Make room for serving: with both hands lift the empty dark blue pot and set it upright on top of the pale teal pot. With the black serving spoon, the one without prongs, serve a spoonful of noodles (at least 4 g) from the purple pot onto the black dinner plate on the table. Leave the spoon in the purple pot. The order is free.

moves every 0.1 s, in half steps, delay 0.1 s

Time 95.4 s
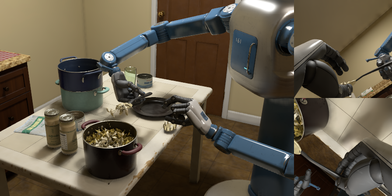C524 R496663622584502446486597482005t521550676i533576678m511577678r485561580l469560572e526609739 L528660573411523539518597484036t521463677i534405678m509405678r486443594l469444584e648651457

R541510597502502502500m496484492 L542480453497500490500
R541512597502502502500 L533482461497500492500
R541514597504502499500 L522488472497500496500
R541516597504502499500i496480491m497483491 L513492482498500498500
R541518597504502501500 L507496493
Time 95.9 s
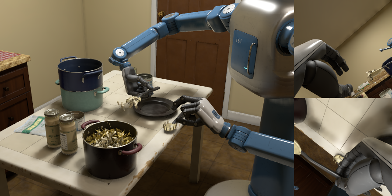C524 R507667649582505443485598486005t521550676i533577678m510577678r485561580l469560572e542600758 L536656563413531539525595481036t521463677i534405678m509405678r486443594l469444584e658636446

R540518595504502501500 L504498497
R538518595504502501500m499482490
R538520595504502501500
R540520595504502499500
R540518595504502499500
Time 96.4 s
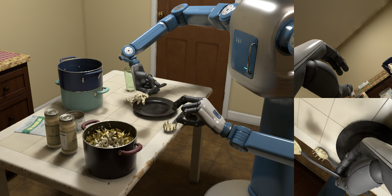C524 R516673675580508440483598490005t521550676i532577678m511577678r485561580l469560572e558589770 L537656562413531538525595480036t521463677i534405678m509405678r486443594l469444584e659634445

R540518595504502501500
R540518595506502501500
R538518593508502503500
R538518591508502503500
R537518587510502502500
